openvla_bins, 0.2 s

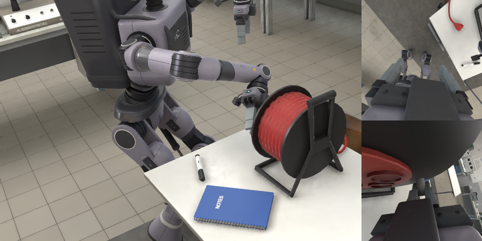R 222 23 1416, -20 84 -50, -59 -51 -62, 19. L 234 -315 1681, 12 85 51, -28 52 -81, 94. Camera 1681, -12 -85 -51

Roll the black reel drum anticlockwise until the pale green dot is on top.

128 124 125 124 125 135 146 128 128 128 128 128 128 255
